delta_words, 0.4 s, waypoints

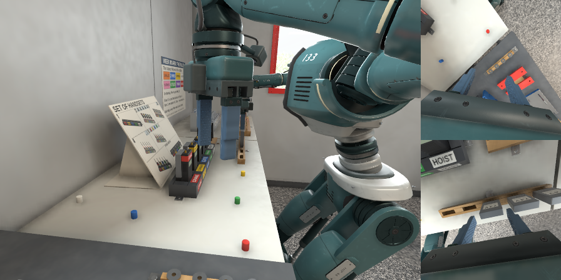R 160 218 1099, 0 100 -1, 14 1 99, 67. L 9 95 334, 0 100 0, 44 0 -90, 67. Base. Camera 346, 0 26 97, 100 -2 0

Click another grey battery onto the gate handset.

R left 1 down 37 tipaway 0 B500500500
